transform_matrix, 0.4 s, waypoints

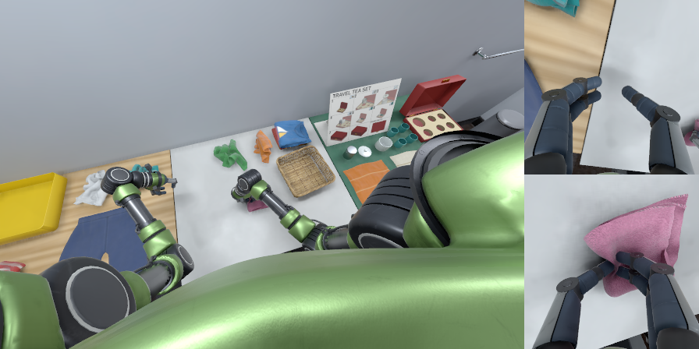R 384 -25 802, -1 -21 -98, -4 -98 21, 1, tips 0 -5 143, 12 14 146, -12 12 145. L 504 324 907, 14 0 -99, 18 -98 3, 28, tips 0 23 146, 12 -22 146, -12 -22 146. Base. Camera 91 -15 1682, 42 -12 -90, -27 -96 0
right matrix: 0.999 -0.041 -0.005 0.384 -0.041 -0.976 -0.212 -0.025 0.004 0.212 -0.977 0.802; gripper: 0.001; thumb: 0.000 -0.005 0.143; index: 0.012 0.014 0.146; middle: -0.012 0.012 0.145
left matrix: 0.974 0.183 0.136 0.504 0.185 -0.983 0.000 0.324 0.134 0.025 -0.991 0.907; gripper: 0.028; thumb: 0.000 0.023 0.146; index: 0.012 -0.022 0.146; middle: -0.012 -0.022 0.146
base: 0.000 0.000 0.000

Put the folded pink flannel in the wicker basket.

right matrix: 0.999 -0.040 -0.006 0.383 -0.040 -0.978 -0.202 -0.030 0.002 0.202 -0.979 0.820; gripper: 0.000; thumb: 0.000 0.017 0.130; index: 0.012 -0.006 0.137; middle: -0.012 -0.006 0.137
left matrix: 0.974 0.183 0.136 0.504 0.185 -0.983 0.000 0.324 0.133 0.025 -0.991 0.907
